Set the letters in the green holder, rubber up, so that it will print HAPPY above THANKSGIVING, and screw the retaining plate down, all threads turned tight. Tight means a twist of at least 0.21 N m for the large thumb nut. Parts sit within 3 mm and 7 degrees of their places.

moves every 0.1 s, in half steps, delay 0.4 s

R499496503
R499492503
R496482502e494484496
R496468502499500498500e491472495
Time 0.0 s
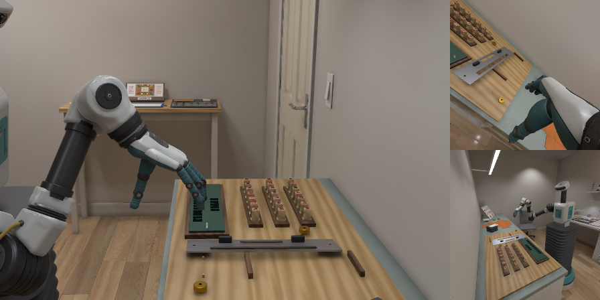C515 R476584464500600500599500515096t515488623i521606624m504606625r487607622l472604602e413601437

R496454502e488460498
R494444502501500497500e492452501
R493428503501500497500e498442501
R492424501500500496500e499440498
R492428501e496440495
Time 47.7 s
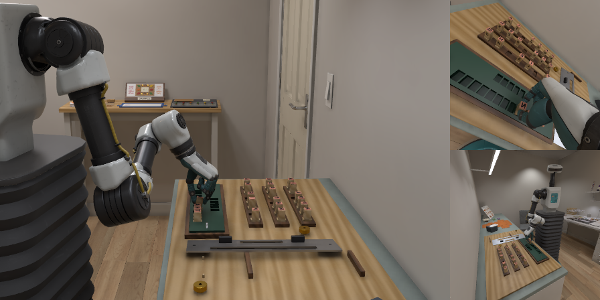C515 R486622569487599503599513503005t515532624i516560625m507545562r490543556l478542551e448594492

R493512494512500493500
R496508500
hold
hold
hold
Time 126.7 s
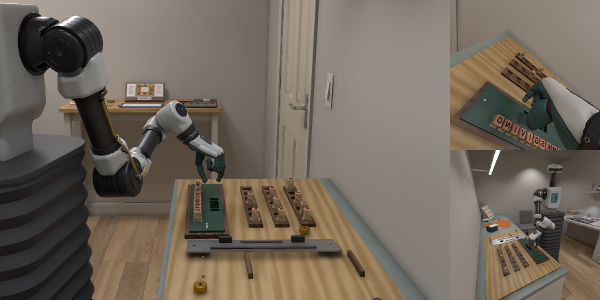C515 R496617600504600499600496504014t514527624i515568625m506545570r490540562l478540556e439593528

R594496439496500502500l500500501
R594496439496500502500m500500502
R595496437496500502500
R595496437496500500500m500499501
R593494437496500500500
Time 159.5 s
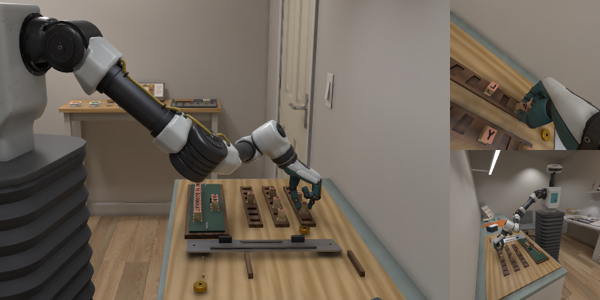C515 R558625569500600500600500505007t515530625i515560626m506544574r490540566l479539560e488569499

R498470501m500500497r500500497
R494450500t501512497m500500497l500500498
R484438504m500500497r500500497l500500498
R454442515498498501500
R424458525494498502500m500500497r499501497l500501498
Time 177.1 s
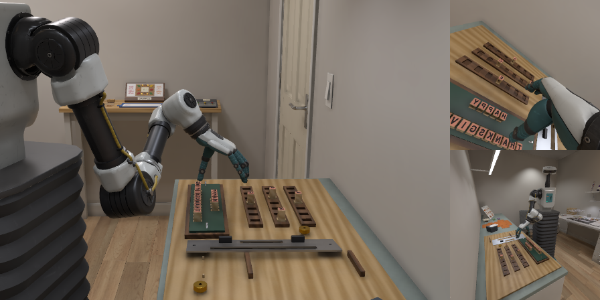C515 R503605560501600500600499500096t515488623i521604625m504606625r487607621l472603603e451593492

B461486489
B469489491
B478492493
B487495496
hold
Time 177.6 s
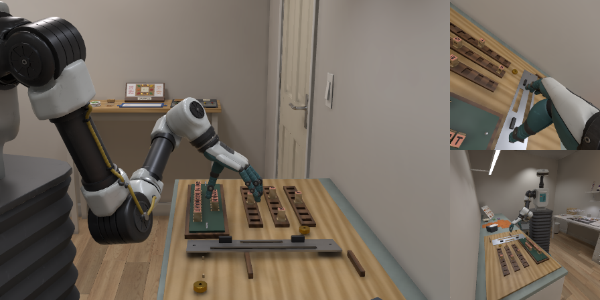C515 R508605529501600501600499495096t515488623i521604625m504606625r487607621l472603603e453593468

hold
hold
hold
hold
hold
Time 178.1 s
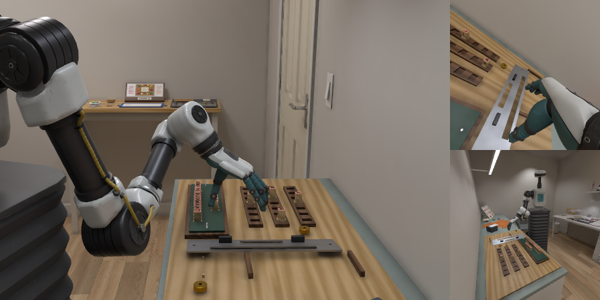C515 R510605519501600500600499494096t515488623i521604625m504606625r487607621l472603603e454593456

hold
hold
hold
hold
R504498505499492503500t500515501i500489500m500489500r500488500l500491504
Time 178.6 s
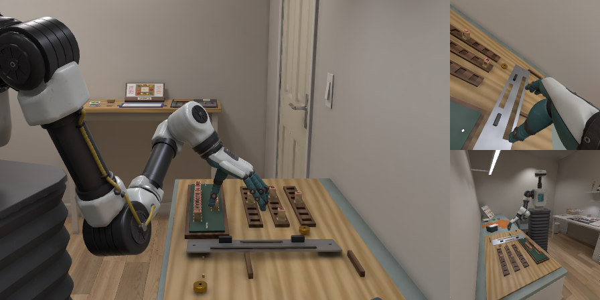C515 R510605519501600500600499494096t515488623i521604625m504606625r487607621l472603603e454593455

R511500511498480505500t500517501i500488500m500487500r500487500l500490505
R526502522497462508500t500514501i500488500m500487500r500488500l500489505
R535504531496446510500t500512500i500488500m500488500r500487500l500488502
R546504542493432514500t500514500i500487500m500488500r500487500l500488501
R550506546491422515500t500512500i500488500m500488500r500488500l500489500
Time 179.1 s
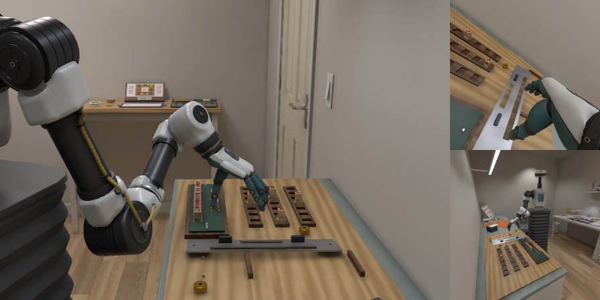C515 R511605520500600499600500499080t515500624i521594625m504597625r487597621l472595607e456593455

R551506544491416510500t500510500i500488500m500488500r500488500l500489500
R548508536494414507500t500508500i500490500m500488500r500488500l500495500
R546506528498414505500t500502500i500495500m500495500r500495500l500496500
R545506520502414506500t500503500i500497500m500495500r500496500l500498500
R548506512505414507500i500498500m500499500
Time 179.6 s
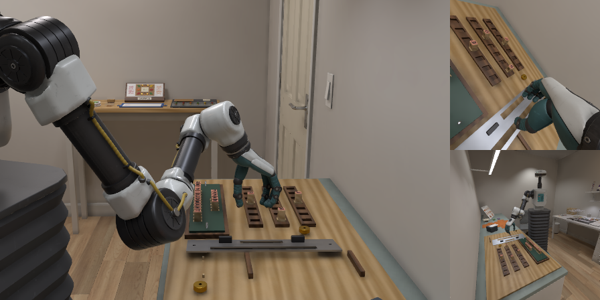C515 R522608529492599490584512552044t515518625i521576625m504578625r487578621l472577609e473585452

R554508504506418510500t501513497i500493498m500497499
R557508487504436516500t501505499i500497500m500499500
R559508471503454523500t500498500i500502500
R559510460500466526500
R544524466500476522500
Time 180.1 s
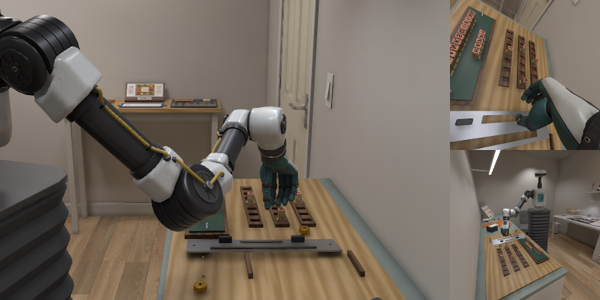C515 R534610533495599485528516595028t515526624i521567625m504570625r487570621l472572609e488573451

R526542478501486513500
R509546490500494504500
R500534496
R497516497
hold
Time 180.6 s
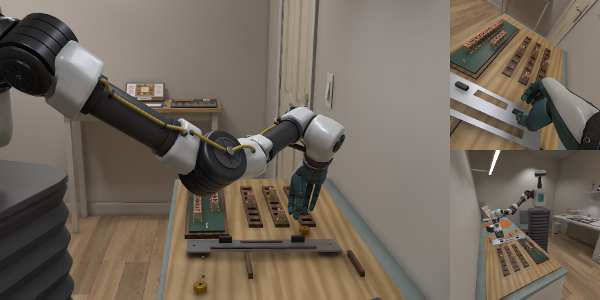C515 R546615526483597483499517599030t515524624i521569625m504570625r487570621l472572609e496563458

hold
R495496498500500500500
hold
hold
hold
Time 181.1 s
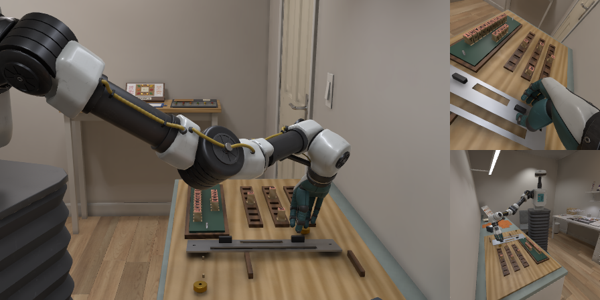C515 R547622526482597483497517599030t515524624i521569625m504570625r487570621l472572609e495562463

hold
hold
R497494497
hold
R498494496
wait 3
R497506497
R497518497
R495528498
R496526500
R496520500
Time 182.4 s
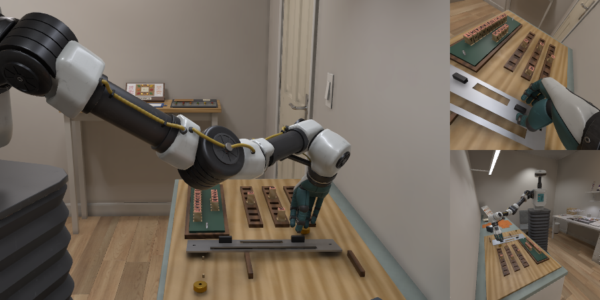C515 R547621526482597483497517599030t515524624i521569625m504570625r487570621l472572609e495562463

R497514497
hold
hold
hold
Rt500504500i500497500m500496500r500495500l500495500
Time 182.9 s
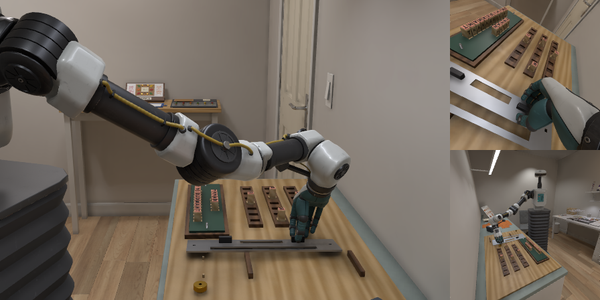C515 R547628526481597483497517599030t515524624i521569625m504570625r487570621l472572609e494561467

R495498498
Ri500497500r500495500l500495500
Rt500503501i500497501m500496501r500495500l500494500
Rt500503501i500497501r500495500l500494500
Rt500504500i500495500m500496500r500495500l500494500
R496498495t500506499i500493499m500495500r500495500l501494500
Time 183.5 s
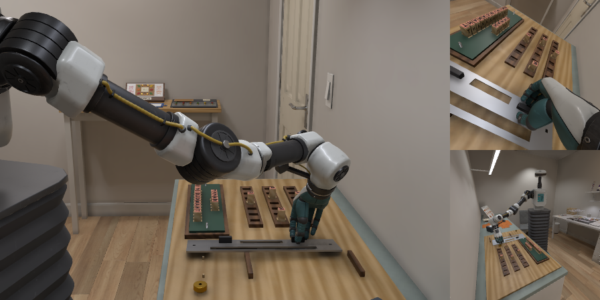C515 R547629526482597483497517599023t515528624i521567625m504566625r487565621l472567610e494561467

Rt500506499i500494499m500500501r500495500l501494500
Rt500504500i500495500m500501500r500495500l500494500
Rt500499500i500496500m500501500r500495500
Rt501507498i500498499m500497499r500499500l500501500
Rt502522492i500490496m500493498
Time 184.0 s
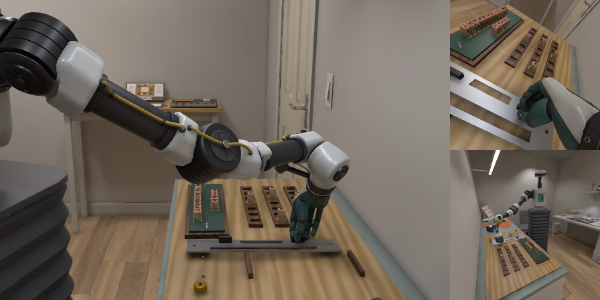C515 R547629526482597483497517599012t515533624i521559625m504562625r487557622l473557610e494561468

Rt504535483i499483492m500489496
Rt505538479i499481491m501487495
R496494495501500502500t505538479i499479490
R498486496501500508500t505536480i498477489r500499500l500499500
R498474496505502513500t505535481i498476489
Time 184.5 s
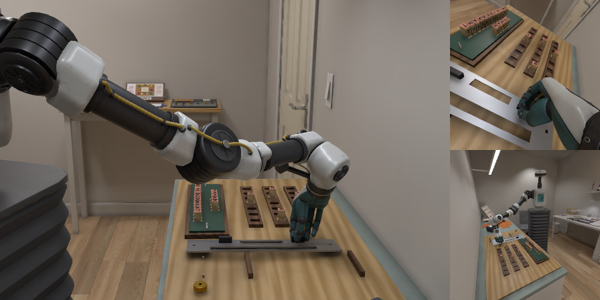C515 R547629526482597483497517599009t515536624i521557625m504562625r487555622l472556610e494561467

R498460496511502515500
R497444493514502514500
R498422490520502511500
R493412494518506508500
R487414501513516505500i499474487m500491496r500503502
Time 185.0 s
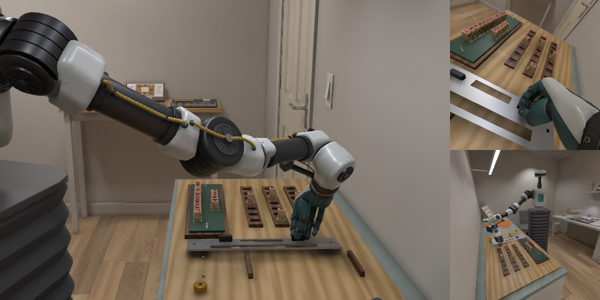C515 R547626526475596487497513599006t516538623i521559626m505559624r488553621l472556610e496558468

R476432510508526503500
R468454518503536503500
R464474522502540504500
R462486524502542504500
R462494522501542502500
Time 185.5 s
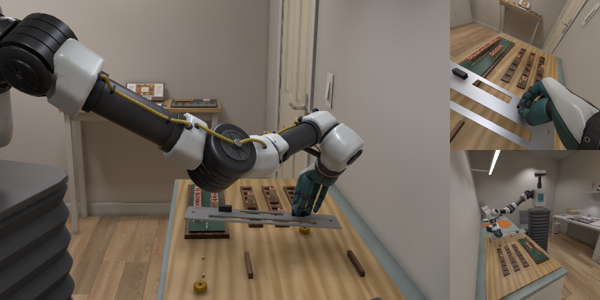C515 R546609526470596501506501600006t516538623i520559625m505559624r488552621l472555610e500559449

R460496523501542502500
R457496522501540502500
R454496524502542504500
R452496526502542504500
R449494528502542504500
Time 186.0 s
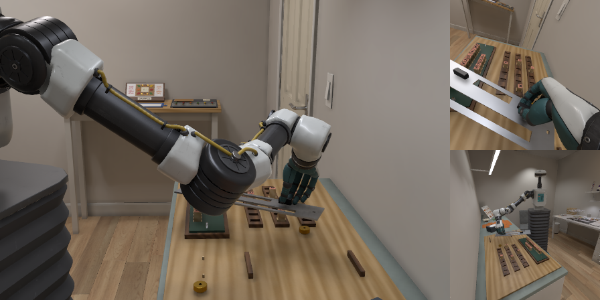C515 R537606532472595512539500592006t516538623i519559625m505559624r488552621l472555610e498564437

R449494528501542502500
R447496529503542501500
R445496529503542501500
R443496530501542502500
R442494533500540500500
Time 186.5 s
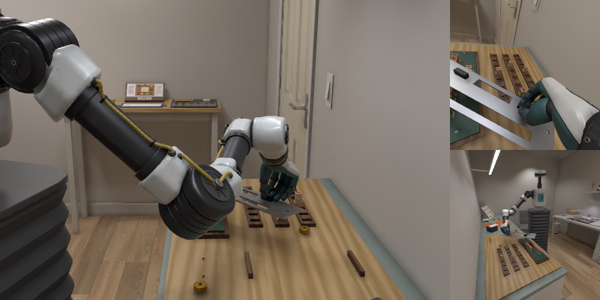C515 R527606539477595521568500573006t516538623i519559625m505559624r488552621l472555610e487575438

R441500535500540500500
R439504536502540499500
R437510537503542501500
R437512537503542501500t504534481i500474487
R438512539501540502500
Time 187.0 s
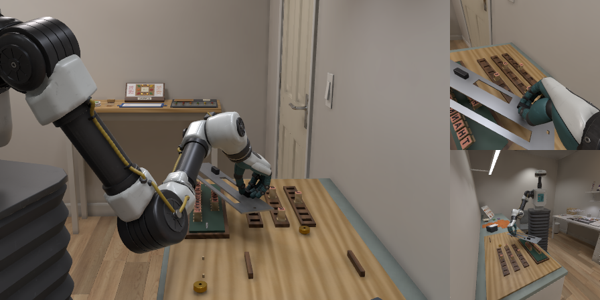C515 R514606547486595528589500545006t516538623i519559625m505559624r488552621l472555610e466589453

R442510537500536500500
R454506530502528499500
R468504518502518499500
hold
R496496500503502501500
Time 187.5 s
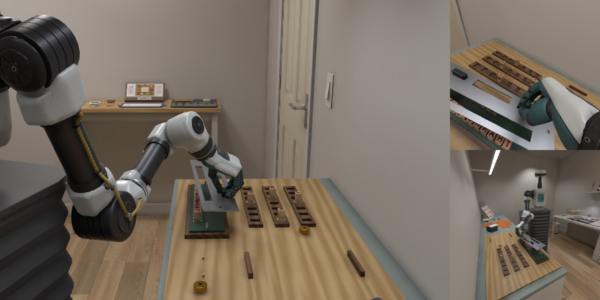C515 R500610557496595531599500513006t515538623i521559625m505559624r488553621l472555610e441591471

hold
hold
hold
hold
hold
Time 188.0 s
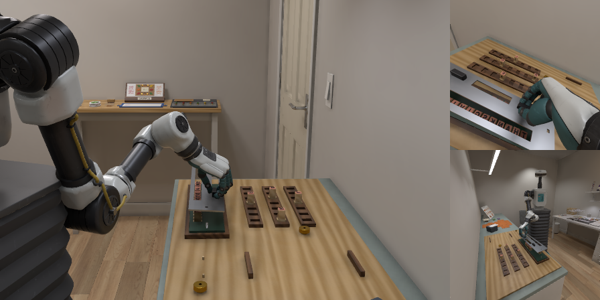C515 R496611559498595532600500505006t515538623i521559625m505559624r488553621l472555610e437590474

hold
R497496499
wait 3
R497496499499500498500
R498498501494500496500
R496500502489500494500
R494502502487498495500
R494502500489498494500
R494498500491498495500
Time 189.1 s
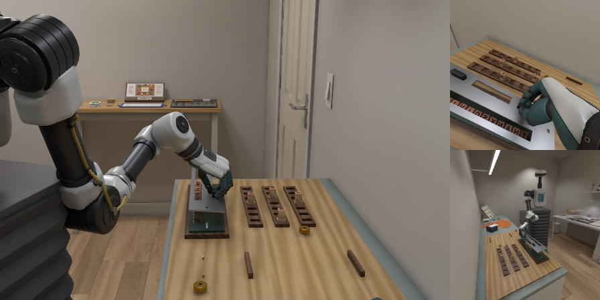C515 R496612559499595531600500505006t515538623i521559625m505559624r488553621l472555610e436590475

R496498500
R497496499497500499500
hold
hold
Rt504534482i498473486r499503502
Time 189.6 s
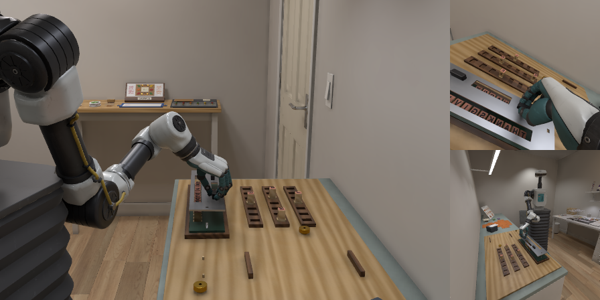C515 R496613560503598521600496506006t515538623i521559625m505559625r488553621l472555610e435589478

hold
hold
hold
R498496501t505534482i497475487
R498498501
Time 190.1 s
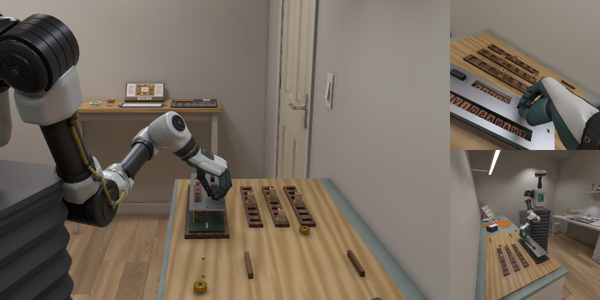C515 R496613560503598519600495506006t515538623i521558625m505559625r488553621l472555610e435588478

R497500499
R497500499
R497504497
R497506499
R497508497
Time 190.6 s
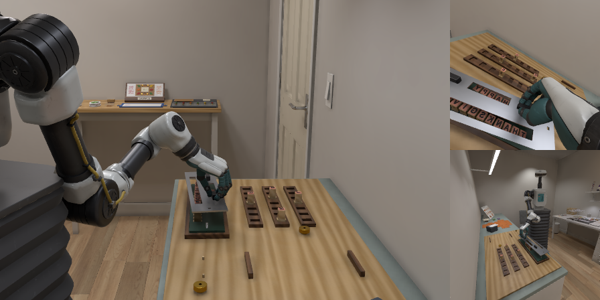C515 R496614560503598520600495506006t515538623i522558625m505559625r488554622l472555610e435588479

R497508499
R497508499
R497508499t506534482r500501501
R497508497
R497504497500500500500
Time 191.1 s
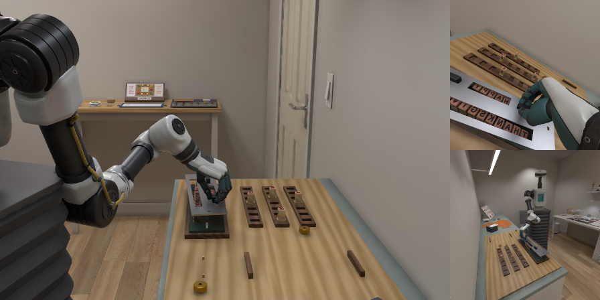C515 R496616560503598520600495506006t515538623i522558625m505559625r487554622l472555610e435589478

hold
hold
R499488498
R499474498
R499462498
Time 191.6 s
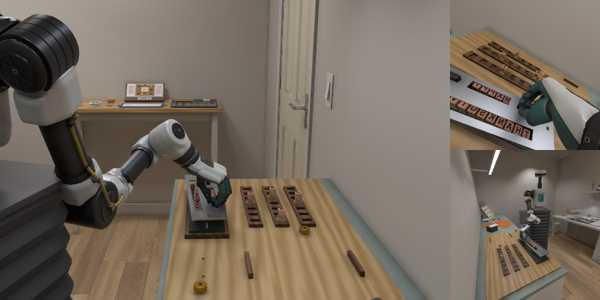C515 R496618560503598520600495506006t515538623i522558625m505559625r488554622l472555610e435589477

R497460499
R496470500
hold
R497492499
Rt507534482i498474486r500501500
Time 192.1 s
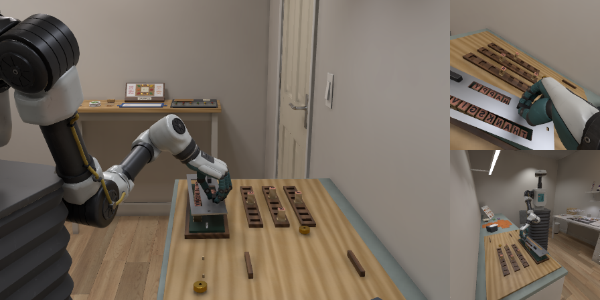C515 R496614560503598519600495506006t515538624i522558625m505559625r488553622l472555610e435588478

hold
hold
R497496499500504500500
R497498499500506500500i499473486r499504502
R498498501498508501500
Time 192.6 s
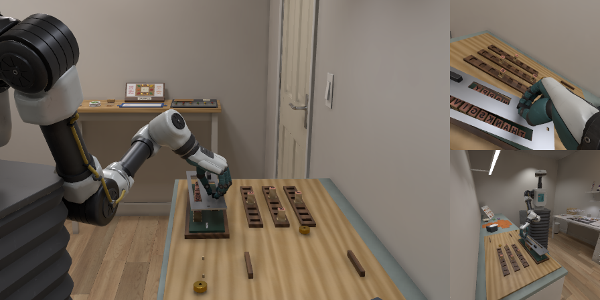C515 R496612560503598519600495506006t515538624i521558625m505559625r488553621l472555610e435588479

R497498499499508503500
R497496499499506503500
R497496499
R497496499500502500500
hold
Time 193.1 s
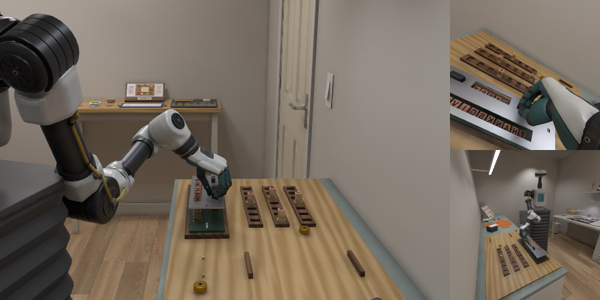C515 R496613560504598517600496502006t515537624i521558625m505559624r488553620l472555610e435587481

R497494499
hold
hold
R499496498504498500500
hold
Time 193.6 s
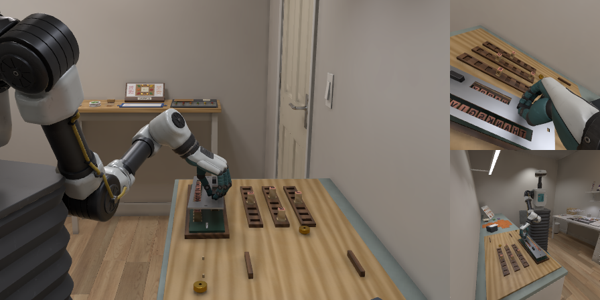C515 R496613560503599516600497500006t515537624i521558625m505559624r488553621l472555610e435587481

R498496496506496500500
R497494499506496500500
hold
R497494499503498501500
hold
R497494497503500501500
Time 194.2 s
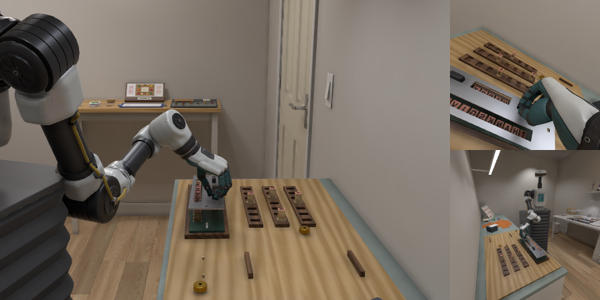C515 R496613560503598519600497502006t515537624i521558625m505559624r488553621l472555610e436588480

hold
R497494499
hold
hold
R499496498
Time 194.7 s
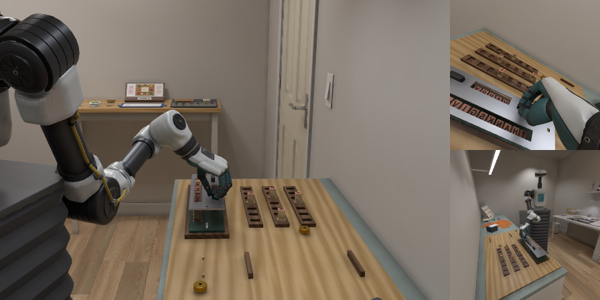C515 R496613560502598520600497503006t515537624i521558625m505559624r488553620l472555610e436588479

R499498498503498501500
R497500497
R497500497
R497500499
R497502499
R497504499i498473485r499504502
R497508499
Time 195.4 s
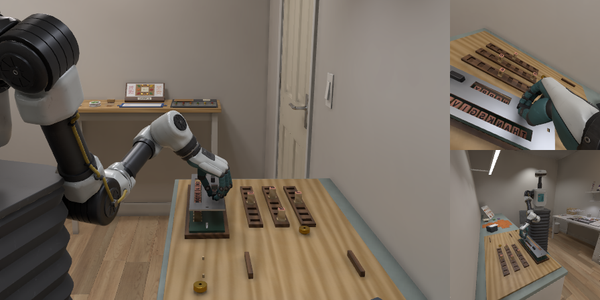C515 R496614560502598520600498504006t515537624i521558625m505559624r488553620l472555610e436588479

R497508499
R497508499
R497508499
R497508499
hold
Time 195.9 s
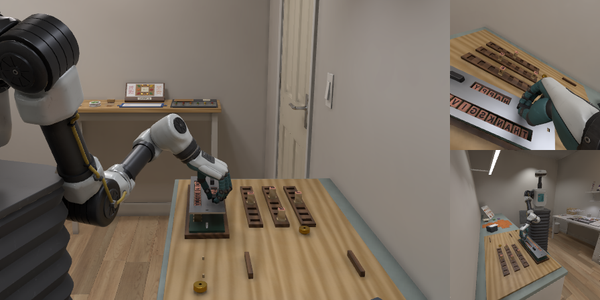C515 R496616560502598520600498504006t515537624i522558625m505559624r488553621l472555610e436588479

hold
hold
hold
R499500498501502502500
R499504498499502503500
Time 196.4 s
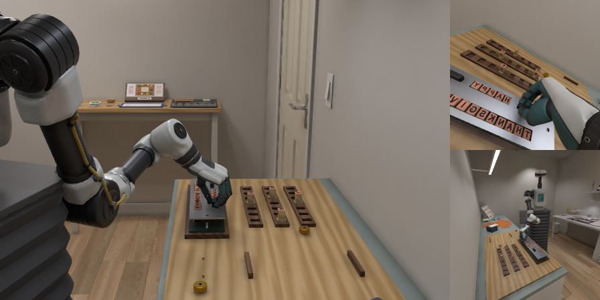C515 R496619560502598520600498503006t516537624i522558625m505559624r487553621l472555610e436589478

R499508498
R497510497503500501500
R497512497505500502500
R497512497
R497512497504500500500t506533483r500501501
R497514497504500500500
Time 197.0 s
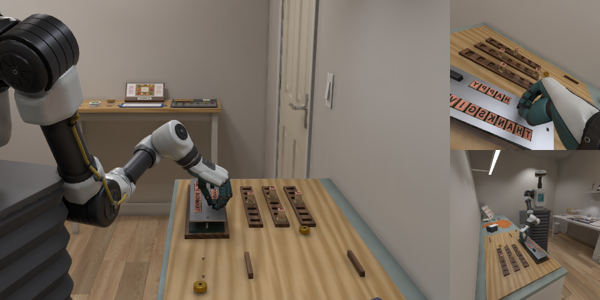C515 R496620560501598519600499502006t516537624i522557625m505559624r487554621l472555610e436588478

R499508498506500500500
R499502498506500500500
R497500497
R497498497
hold
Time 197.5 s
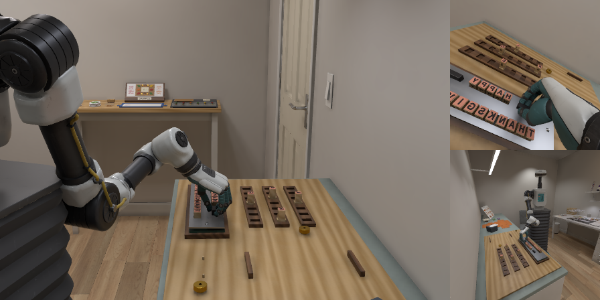C515 R496625559500597522600500502006t516537624i522557625m505559624r487554621l472555610e436590476

hold
R497500499t503519493i498486494m500496498r500501501
Rt500501500i500500501m500499500r500499500
Rt500498500i501502500m500502500r500503500l500502500
Rt500496500i501504500m500504500r500505500l500505500
R497500499500500500500t500493499i500506499m500507500r500508500l500510500
Rt500494500i499506500m500508501r500508500l500509500
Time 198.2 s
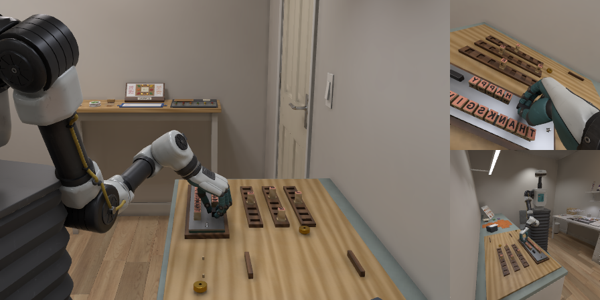C515 R496625559500597524600499502007t516536624i521557625m505559624r487553621l472555610e436590475

Ri499503500m499508501r500511501l500507500
Rt500499500m499507501r500511501
R500492500r500509501
R500480500r500506501
R500456500m500501501r500502501
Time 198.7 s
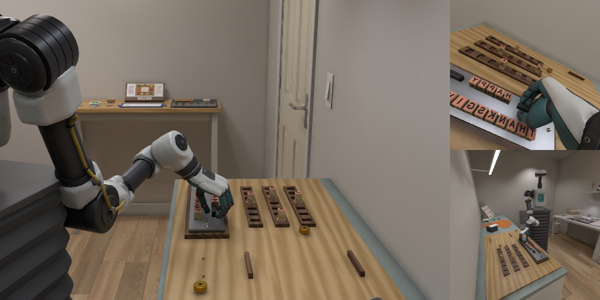C515 R496625559500597524600499502021t515529624i521565625m505565624r488561620l472565610e436590475

R497428499m500495500r500496500
R496412500m500494500r500495500
R496408500r500496500
R497426499r500498500
R497458499
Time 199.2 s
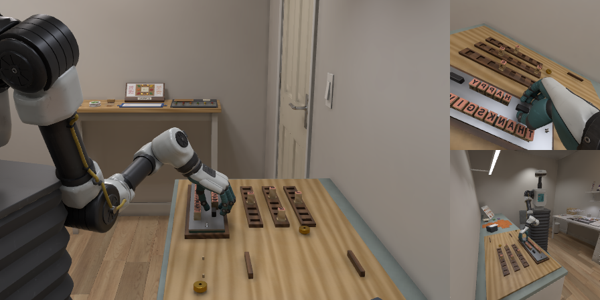C515 R496620559500597524600499502024t515528624i521565625m504571626r488571622l472568610e436590476

hold
hold
hold
Rt500499501i500502501
Rt499491502i501512502m500506501r500495497l501499499
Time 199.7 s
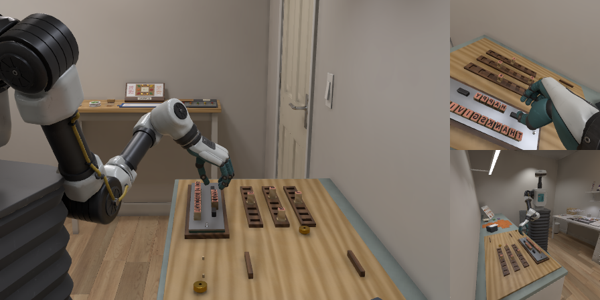C515 R496605559500597524600499502022t515528624i521565625m504565625r488566622l472568610e437587480

Rt499477502i502524502m501520502r501482485l504487494
Rt500467500i502534499m502531502r502473464l506475479
Rt501470497m502531499r502482455l506475463
Rt501481497i501516497m502522498r501494467l501486460
Rm501511498r500503485l500498476
Rr500500495l500500491
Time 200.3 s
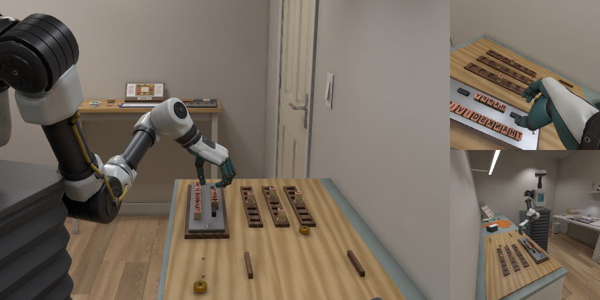C515 R496605559500597524600499502066t514506626i523590628m505585628r489546603l477552601e437587480

Rr500500495l501500496
Rr500500498l501500498 B501503497
Rr500500498l501500498 B504513487
Rr500500499l500500499 B509526474
B513539461
